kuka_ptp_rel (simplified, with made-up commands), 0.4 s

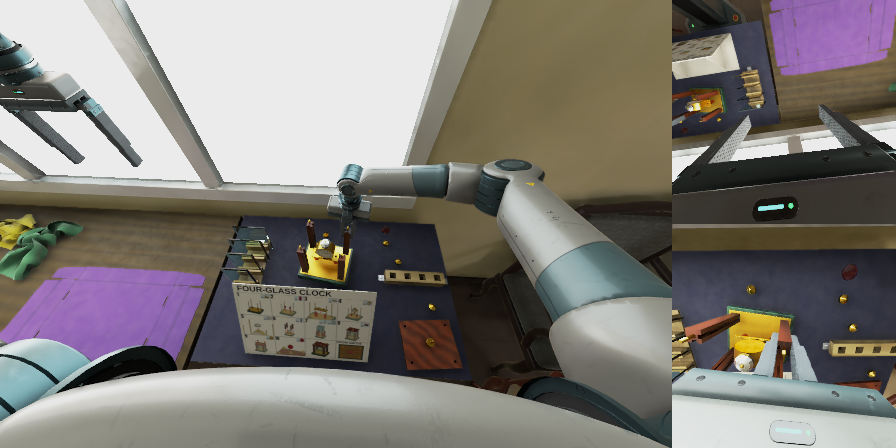R joints 73 15 -100 89 -107 76 -94, 575 -5 954, 0 0 -100, -15 -99 0, 21. L joints 131 75 -120 99 101 -98 22, 510 554 1307, 0 0 -100, 0 100 0, 128. Torso joints 919. Base. Camera 129 8 1634, 58 4 -81, 7 -100 0

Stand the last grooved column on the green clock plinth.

R: PTP_REL {A1 0.07, A2 -0.09, A3 0.03, A4 -0.15, A5 0.20, A6 0.15, A7 -0.11}
R: GRIP(50.4)
L: PTP_REL {A1 -1.52, A2 0.40, A3 -0.11, A4 2.15, A5 -0.51, A6 1.79, A7 -2.80}
L: GRIP(88.0)
